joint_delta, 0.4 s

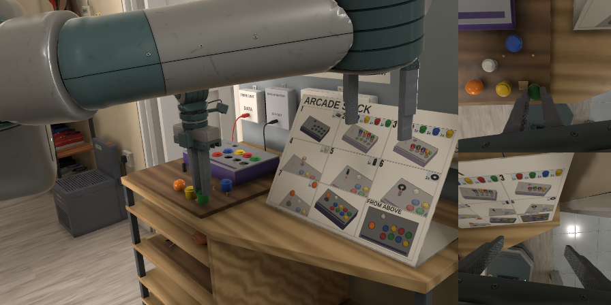R joints 95 33 -84 85 -87 99 -127, 678 -203 271, 0 0 -100, 0 -100 0, 128. L joints 81 44 -101 127 75 -80 104, 464 188 61, 0 -1 -100, 34 -94 1, 23. Torso joints 726. Base. Camera 125 -826 496, 37 88 -31, 91 -41 -8

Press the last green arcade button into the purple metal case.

L549561529439578484366477 B500500500
